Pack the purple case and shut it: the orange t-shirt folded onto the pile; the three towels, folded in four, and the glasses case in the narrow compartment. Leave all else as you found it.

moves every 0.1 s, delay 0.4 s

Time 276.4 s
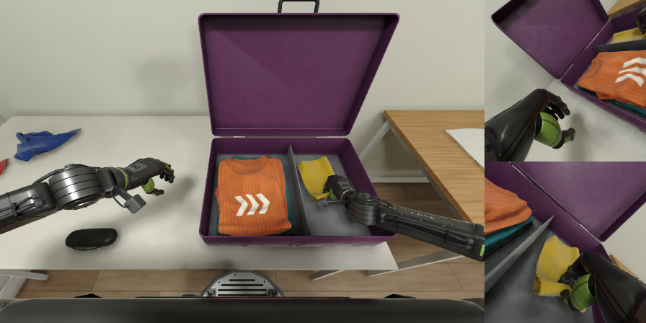C552 R582660336502598521507479597002t506530623i521544623m502550625r487548622l472587610e629578258 L444617322506599513459514410026t515474625i521433625m504432625r487432622l472430609e369564250 E500552

hold
hold
Rt512532487i498487493m503492495r500502500l500501500
Rt510517495i500503499m502503498r499507501l500495501
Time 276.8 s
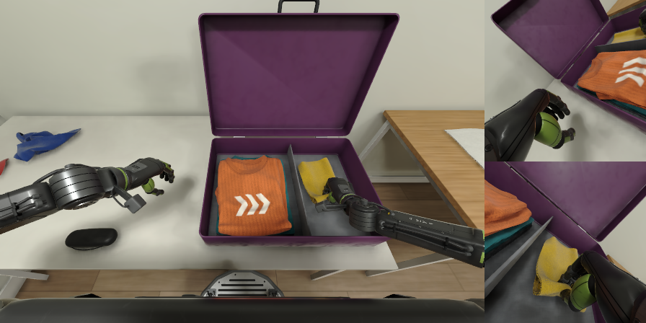C552 R582660335502597524509476597001t506530623i521544623m502550625r487548622l472587610e629579257 L444617322506599513459514410026t515474625i521433625m504432625r487432622l472430609e369564250 E500552

Rt509498501i500519503m501513500r499517501l501489500
Rt509490502i500523502m501516500r499520501l502487499
Rt508487502i499519500m501516500r500516499l501493499
Rt504490501i500514499m501512500l500499499
Rt501497500i500506500m500505500r501505499
Rt499500500
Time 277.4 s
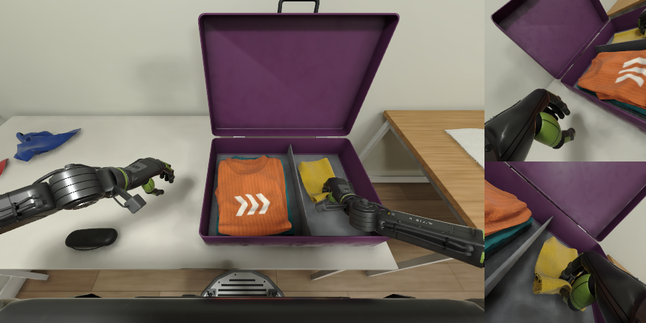C552 R582660335502597524509476597011t511531623i521556625m503559625r487559623l472578611e629579257 L444617322506599513459514410026t515474625i521433625m504432625r487432622l472430609e369564250 E500552

hold
R500498498t499501500
hold
R500497498
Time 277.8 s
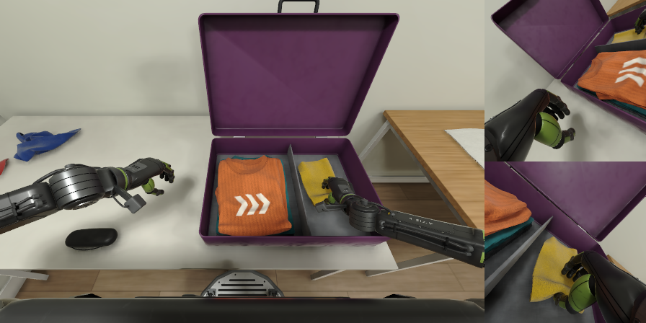C552 R582660335502597524509476597038t516520624i521573625m504573625r487571622l473575609e629579257 L444617322506599513459514410026t515474625i521433625m504432625r487432622l472430609e369564250 E500552

hold
R500497498
hold
hold
hold
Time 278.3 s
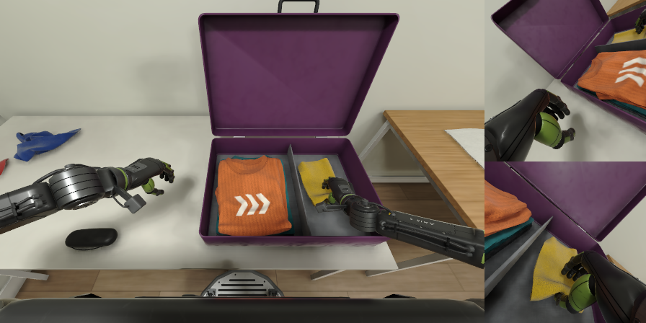C552 R582659334502597524509476597036t515521624i521573626m504573625r487573622l473575609e629578257 L444617322506599513459514410026t515474625i521433625m504432625r487432622l472430609e369564250 E500552

hold
R500494495498500500500
R500489490497500500500
R500484487496500501500
R500479485494499501500
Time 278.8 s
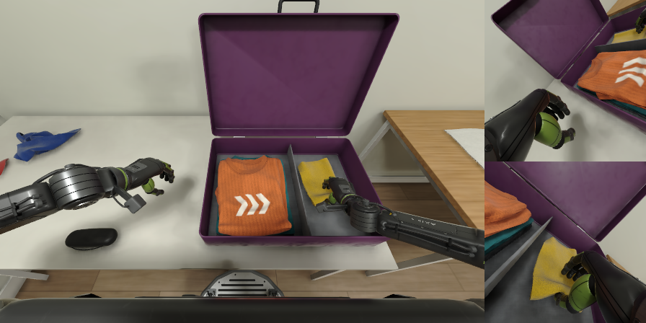C552 R582659334502597524509476597036t515521624i521573626m504573625r487573622l473575609e629578257 L444617322506599513459514410026t515474625i521433625m504432625r487432622l472430609e369564250 E500552

R500473487492497500500
R500470490491496500500
R501468493491495500500
R501467494491495500500
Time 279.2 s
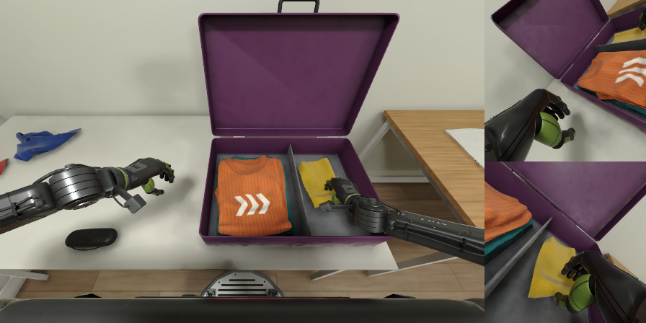C552 R582654330502598519509481598036t515521624i521573626m504572625r487573622l473575609e631574255 L444617322506599513459514410026t515474625i521433625m504432625r487432622l472430609e369564250 E500552

R500468496493495501500
R497471496494495501500
R493473496496496500500
R488474496498497500500
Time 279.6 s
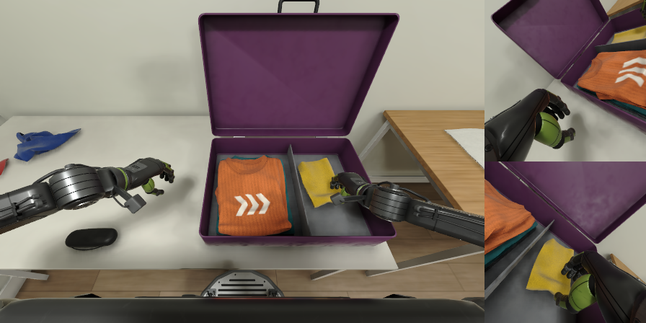C552 R582641326501600507502493600036t515521624i521573626m504572625r487573622l473575609e634565252 L444617322506599513459514410026t515474625i521433625m504432625r487432622l472430609e369564250 E500552

R481476497500497500500
R475478497500497500500
R473480498500497500500
R473483498500497500500e496504519
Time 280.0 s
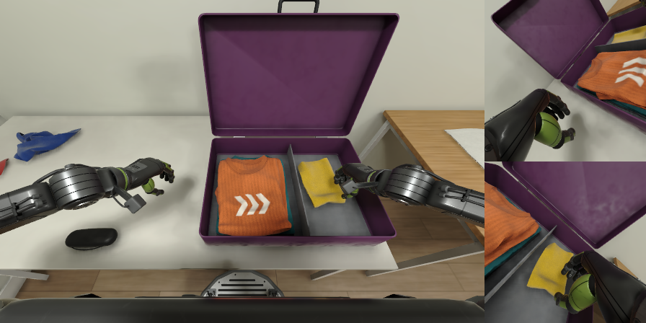C552 R580629325500600500496500600036t515521624i521573626m504572625r487573622l473575609e635559249 L444617322506599513459514410026t515474625i521433625m504432625r487432622l472430609e369564250 E500552

R478487499e495505518
R483491499500499500500e497504514
R491496498e499502507
R497498499500499500500e499500503
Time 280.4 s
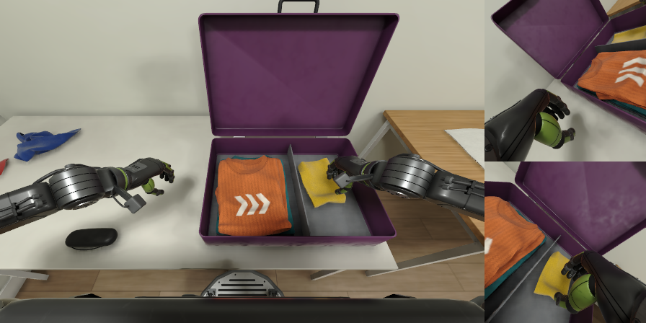C552 R570620324500600500491500600036t515521624i521573626m504572625r487573622l473575609e634561253 L444617322506599513459514410026t515474625i521433625m504432625r487432622l472430609e369564250 E500552

Re500500500
hold
hold
hold
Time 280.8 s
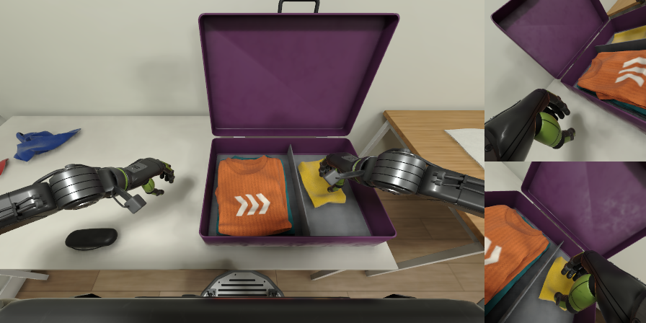C552 R564617323500600500490500599036t515521624i521573626m504572625r487573622l473575609e632562259 L444618322506599513459514410026t515474625i521433625m504432625r487432622l472430609e369564250 E500552

B500503500
B500507500
B500512500
B501517501
B501523501
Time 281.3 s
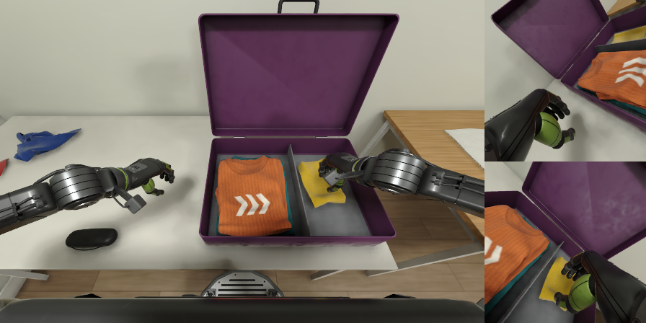C552 R564618324500600500489500599036t515521624i521573626m504572625r487573622l473575609e632562259 L444618322506599513459514410026t515474625i521433625m504432625r487432622l472430609e369564250 E500552

B501528501
B501532500
B501537501
B501541501
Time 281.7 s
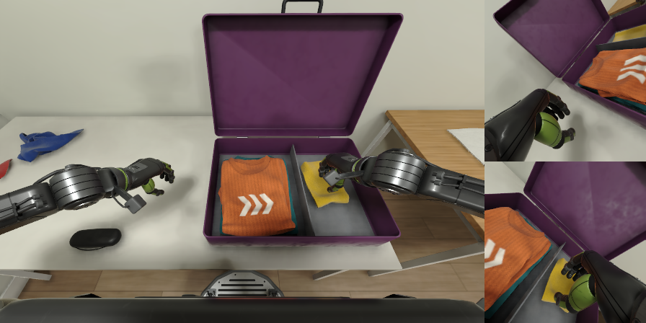C552 R564618324500600500489500599036t515521624i521573626m504572625r487573622l473575609e631562259 L444618322505599513459514410026t515474625i521433625m504432625r487432622l472430609e368564250 E500552

B501545501
B502549501
B502553501
B502556501
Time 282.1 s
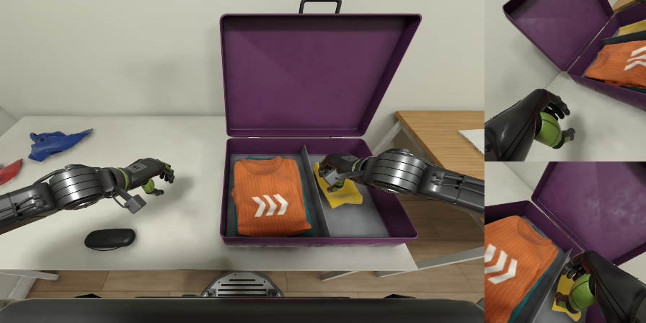C552 R564618324500600500489500599036t515521624i521573626m504572625r487573622l473575609e632562259 L444618322506599513459514410026t515474625i521433625m504432625r487432622l472430609e369564250 E500552

B502559502
B502562502
B501563502
B502565501
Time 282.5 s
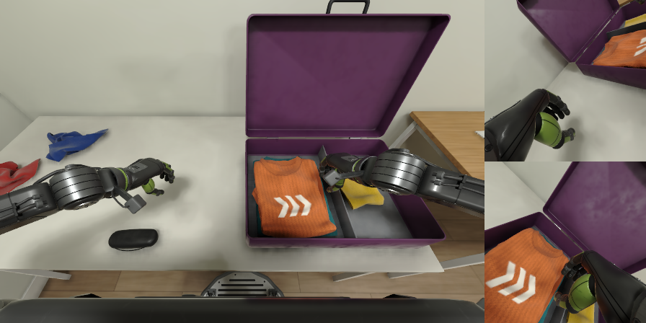C552 R564618324500600500489500599036t515521624i521573626m504572625r487573622l473575609e629562259 L444618322506599513459514410026t515474625i521433625m504432625r487432622l472430609e366564250 E500552

B502567502
B502568502
B502568502
B502569501
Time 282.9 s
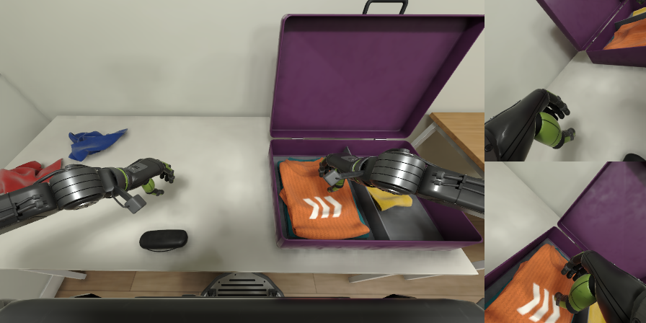C552 R564618323500600500489500599036t515521624i521573626m504572625r487573622l473575609e632562259 L444618322506599513459514410026t515474625i521433625m504432625r487432622l472430609e369564249 E500552

B502569501
B502568502
B502567502
B502567502
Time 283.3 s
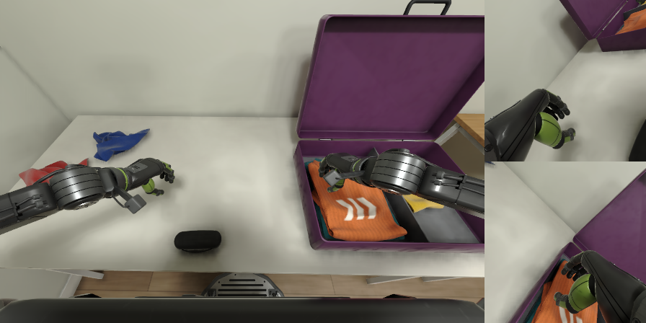C552 R564618324500600500489500599036t515521624i521573626m504572625r487573622l473575609e632562259 L444618322506599513459514410026t515474625i521433625m504432625r487432622l472430609e369564250 E500552

B502565501
B502563501
B502561501
B502558502
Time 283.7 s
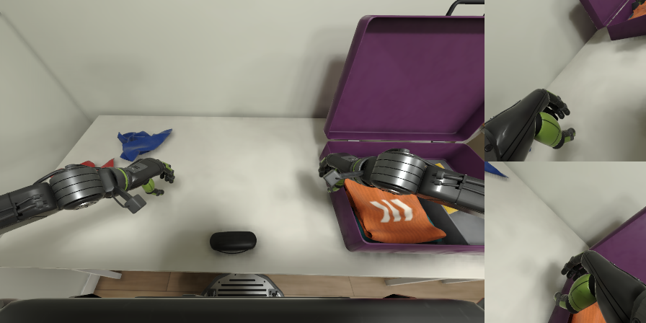C552 R564618324500600500489500599036t515521624i521573626m504572625r487573622l473575609e632562259 L444618322506599513459514410026t515474625i521433625m504432625r487432622l472430609e369564250 E500552

B502555502
B501552501
B501549501
B501544501
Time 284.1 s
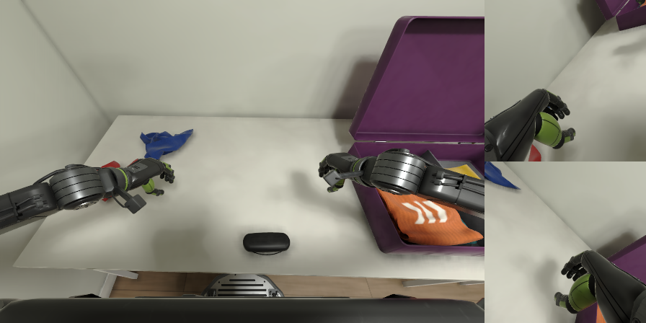C552 R564618324501600500489500599036t515521624i521573626m504572625r487573622l473575609e633562259 L444618322506599513459514410026t515474625i521433625m504432625r487432622l472430609e370564250 E500552

B501540501
B501536501
B501531501
B501526501
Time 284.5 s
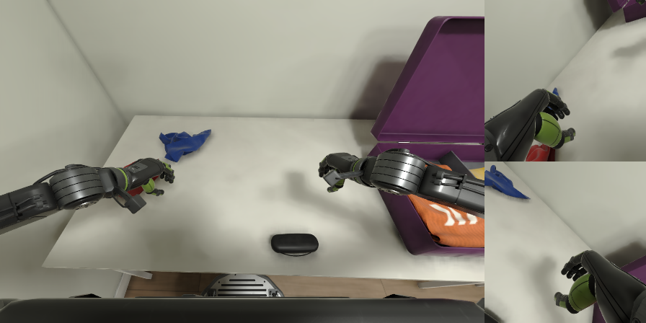C552 R564618323501600500489500599036t515521624i521573626m504572625r487573622l473575609e633562259 L444618322506599513459514410026t515474625i521433625m504432625r487432622l472430609e370564250 E500552

B501521501
B501517500
B500512500
B500506500
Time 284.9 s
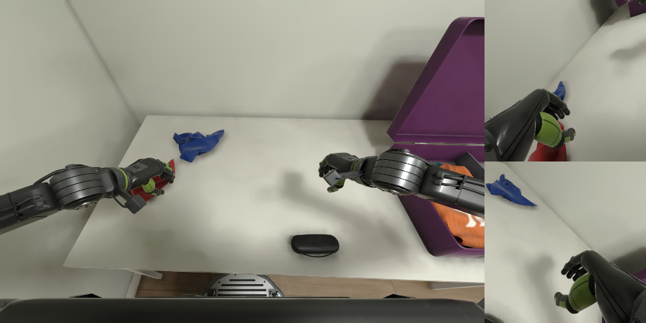C552 R564618324501600500489500599036t515521624i521573626m504572625r487573622l473575609e631562259 L444618322506599513459514410026t515474625i521433625m504432625r487432622l472430609e368564250 E500552

hold
hold
hold
hold
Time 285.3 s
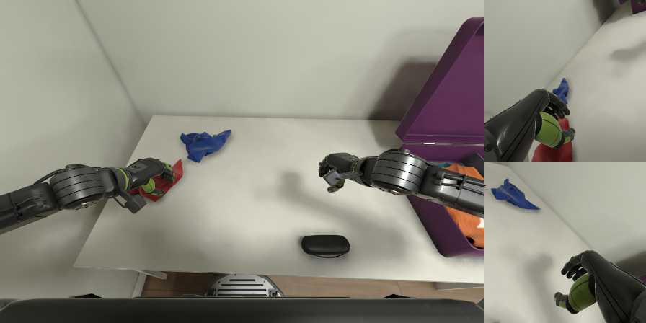C552 R564618323501600500489500599036t515521624i521573626m504572625r487573622l473575609e633562259 L444618322506599513459514410026t515474625i521433625m504432625r487432622l472430609e370564250 E500552

hold
L493503502500498500500t500505500i500495501m500496500r500495500l500495500
L488507505500495500500t500507500i500493501m500493500r500493500l500493500
L483512507499492500500i500494500
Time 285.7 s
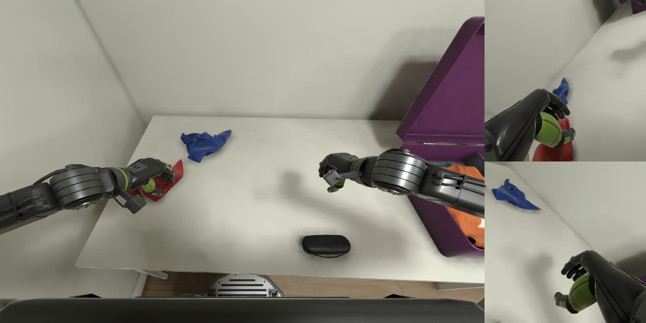C552 R564618323500600500489500599036t515521624i521573626m504572625r487573622l473575609e632562259 L444618322506599513459514410026t515474625i521433625m504432625r487432622l472430609e369564250 E500552

L479517509498489500500m500497500
L476520511499487500500
L476522512499487501500
L476524512499487501500
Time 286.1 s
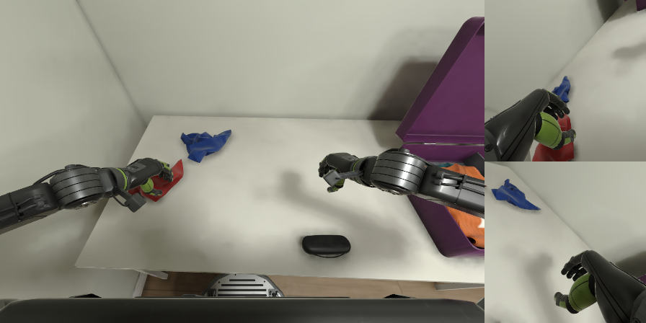C552 R564618324500600500489500599036t515521624i521573626m504572625r487573622l473575609e632562259 L442619323505599513462514409034t515478625i521429626m504429625r487428622l472426610e369564249 E500552

L478525511499487501500
L480526510499487501500
L481527509498487501500
L482528508499487500500
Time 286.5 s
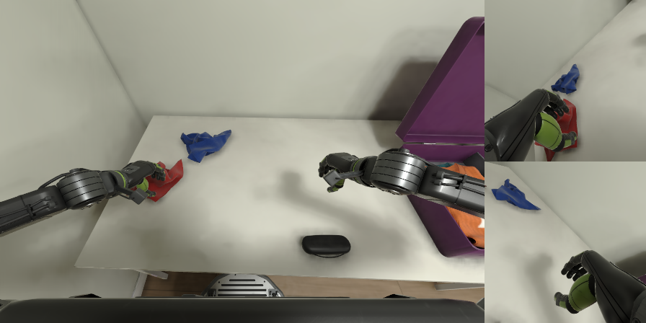C552 R564618324500600500489500599036t515521624i521573626m504572625r487573622l473575609e632562259 L433627327504599511476512404040t515480625i521426625m504426625r487425622l472423610e369566249 E500552

L484529508500488500500
L486528507500489501500
L489526506500490501500
L492520504501493500500
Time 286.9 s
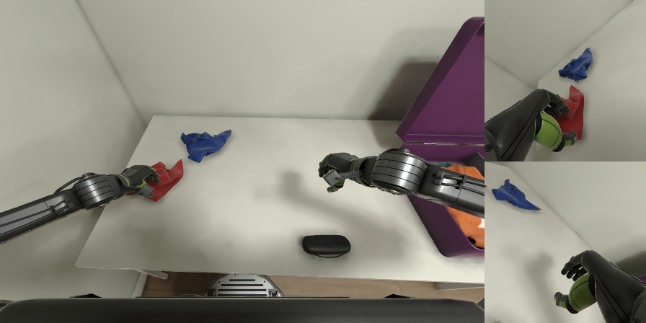C552 R564618324500600500489500599036t515521624i521573626m504572625r487573622l473575609e632562259 L422639333500600509497509400040t515480625i521426625m504426625r487425622l472423610e371572250 E500552

L495515502501495500500
L498507501
hold
hold
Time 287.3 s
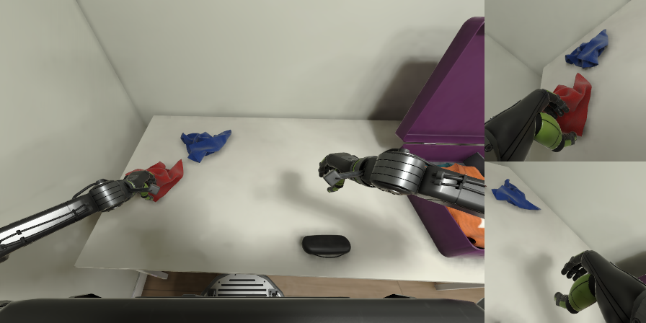C552 R564618323500600500489500599036t515521624i521573626m504572625r487573622l473575609e632562259 L417650336499600508512508401040t515481625i521426625m504426625r487425622l472423610e374581252 E500552

hold
hold
L501500498t500497500r500502500l500502500
L502502496t500493499i500502500m500502500
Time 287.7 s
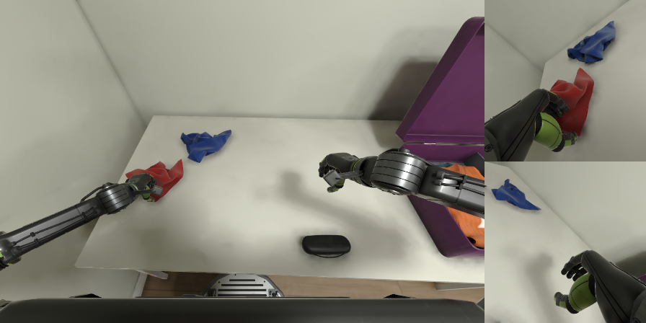C552 R564618323500600500489500599036t515521624i521573626m504572625r487573622l473575609e632562259 L415656338499600509518509402040t515481625i521426625m504426625r487425622l472423610e376584252 E500552

L503505494t500498500i500499500m500501500
L503506494t500501500i500502500m500502500
L503507495i500501500m500501500
L502508495
L501509497
L500509498
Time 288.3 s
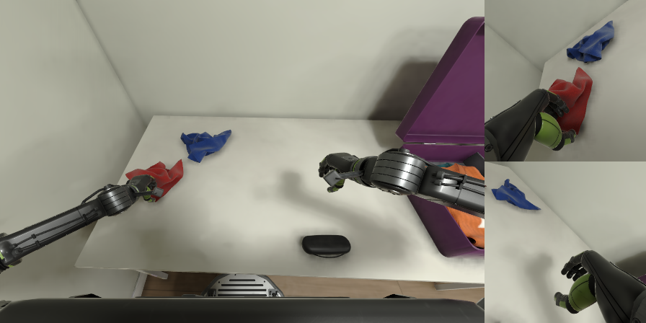C552 R564618323500600500489500599036t515521624i521573626m504572625r487573622l473575609e632562259 L416657336499600509518509402034t515476624i521427625m504427625r487427622l472425610e376584252 E500552

L500509499
L500508499e502503503
L500506499
L500504499
